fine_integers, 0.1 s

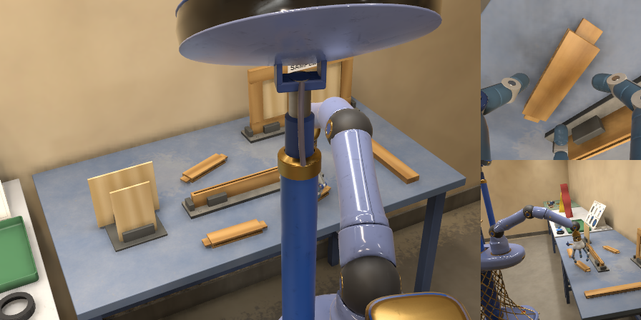R 694 8 62, 12 0 -99, 78 62 9, 78, tips 0 -47 147, 40 23 147, -41 24 147. Base. Camera -730 265 1106, 84 -4 -55, -8 -100 -5
69428,846,6230,13140,27314,753,7807,0,-4745,14701,4040,2335,14659,-4055,2373,14658,0,0,0

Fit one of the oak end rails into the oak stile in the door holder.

70612,600,3789,13478,28042,18,7835,0,-4748,14705,4069,2349,14662,-4077,2394,14661,-10,0,0
